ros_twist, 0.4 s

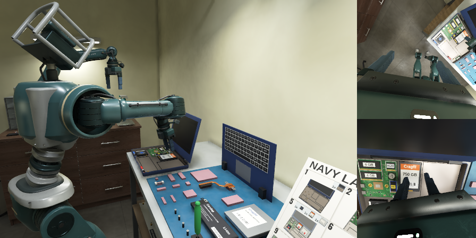R 548 -133 70, 20 -12 -97, -23 -97 8, 40. L 472 250 406, 0 0 -100, 0 -100 0, 110. Base. Camera -309 -879 490, 76 61 -21, 62 -78 -1

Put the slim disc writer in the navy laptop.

right_twist: {linear: {x: 0.002, y: -0.013, z: 0.015}, angular: {x: -0.04, y: -0.02, z: 0.15}}
right_gripper: {position: 0.040}
left_twist: {linear: {x: 0.000, y: 0.000, z: 0.000}, angular: {x: 0.00, y: 0.00, z: 0.00}}
left_gripper: {position: 0.110}
cmd_vel: {linear: {x: 0.000, y: 0.000}, angular: {z: 0.000}}
